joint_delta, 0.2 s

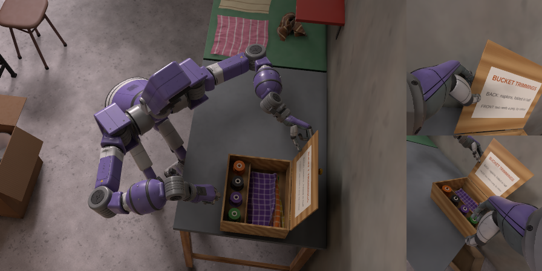R joints 132 44 -69 100 103 -77 -5, 524 -78 1001, 0 1 -100, 43 90 1, 49, tips 15 15 125, 24 79 125, 6 79 126, -10 40 66. L joints 129 86 -80 121 37 -50 123, 604 355 1038, 76 -43 -49, -58 -79 -21, 15, tips 15 -32 124, 24 -63 126, 6 -61 125, -10 -40 66. Torso joints 267. Base. Camera 1015 -444 2583, -39 29 -87, 61 79 -1

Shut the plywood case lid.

R500500500500500500500501t500500500i500501500m500500500r500500500 L494510499515473514511499t500500500i499503499m500501500r500500500 B500500500
